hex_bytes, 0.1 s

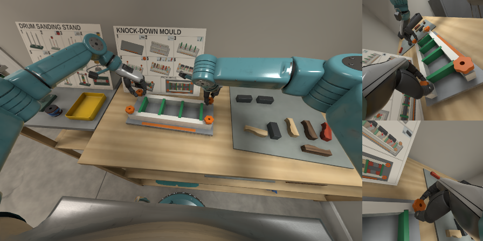R 129 394 388, 0 100 0, 71 0 71, 17, tips 10 25 124, 16 68 125, 6 45 63. L -196 395 431, 1 100 -1, -100 1 -3, 8, tips 25 -32 123, 15 -64 125, 6 -45 63. Base. Camera 1291, 0 82 57, 100 0 0

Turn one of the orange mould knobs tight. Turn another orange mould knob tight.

7F87F88018008007A9F867B379980D7FF85980D8008008007CB80B7F27E57E27ACE157F385C80E7FA7A480E80080080D800800800
